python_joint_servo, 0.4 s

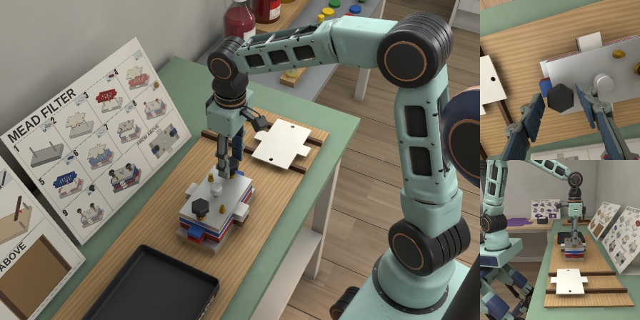R joints 19 16 24 104 -8 61 -2, 479 14 934, 0 0 -100, -18 98 0, 52. Torso joints 239. Base. Camera -52 665 1824, 42 -54 -73, -79 -62 1
arm.servo_j([0.324, 0.280, 0.421, 1.817, -0.133, 1.069, -0.038])
arm.gripper.move(0.052)
torso.move(0.239)
base.move(0.000, 0.000, 0.000)

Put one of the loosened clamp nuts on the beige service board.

arm.servo_j([0.237, 0.272, 0.314, 1.814, -0.091, 1.067, 0.893])
